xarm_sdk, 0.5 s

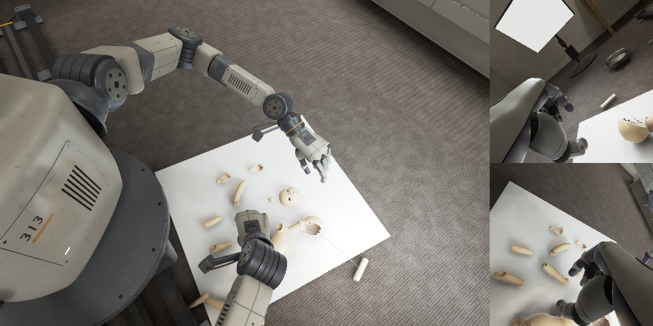R 404 101 189, 3 1 -100, -37 93 0, 25, tips 15 19 124, 15 75 126, 6 43 74, -10 40 66, -21 39 59. L 557 313 206, 42 -25 -87, -69 54 -49, 28, tips 15 -17 124, 15 -77 125, 6 -44 74, -10 -40 66, -21 -39 60. Base. Camera 428 -81 908, -9 47 -88, 97 24 3
right.set_servo_cartesian([404.4, 101.1, 189.3, 179.9, 1.8, -158.2])
right.set_gripper_position(219)
right.move_thumb(15.3, 19.1, 124.1)
right.move_index(15.0, 74.6, 125.6)
right.move_middle(6.0, 43.2, 74.2)
right.move_ring(-9.8, 40.5, 66.0)
right.move_little(-21.0, 38.8, 59.3)
left.set_servo_cartesian([557.2, 313.2, 206.2, -150.8, 2.9, -126.4])
left.set_gripper_position(248)
left.move_thumb(15.4, -17.3, 124.4)
left.move_index(15.5, -76.6, 124.9)
left.move_middle(6.4, -43.9, 74.0)
left.move_ring(-9.8, -40.0, 66.0)
left.move_little(-21.4, -38.7, 59.9)
base.move(0.0, 0.0, 0.0)

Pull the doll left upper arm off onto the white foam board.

finish()
